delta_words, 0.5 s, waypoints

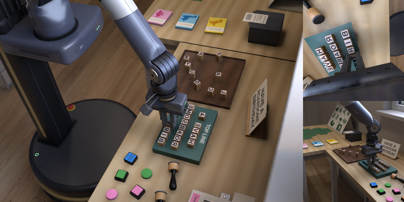R -29 827 701, 1 100 0, -92 1 39, 17. Base. Camera 869, -7 72 69, 99 10 0

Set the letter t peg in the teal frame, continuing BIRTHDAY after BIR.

R down 4 tipaway 0 open 11 B500500500
